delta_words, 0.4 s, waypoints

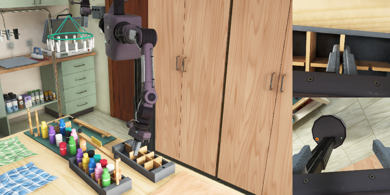R -436 261 2198, -9 99 -10, -39 6 92, 110. L -60 769 1320, -26 94 -22, -65 -1 76, 5. Base. Camera 827, 0 34 94, 100 0 0

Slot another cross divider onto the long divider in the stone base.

R right 0 tipaway 0 L down 11 close 5 B500500500
